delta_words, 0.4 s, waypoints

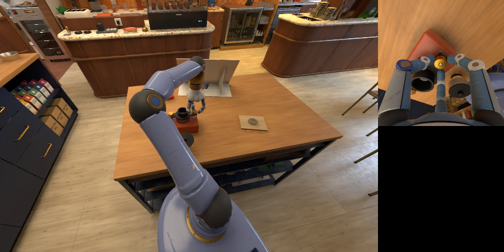R 31 513 579, 0 100 0, 30 0 -95, 29, tips 0 -23 147, 20 12 147, -19 11 146. Base. Head -30 48. Camera 645, 0 74 67, 100 0 0

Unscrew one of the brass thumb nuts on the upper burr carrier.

R right 0 ccw 3 close 10t500506499i496497500m503498500 B500500500
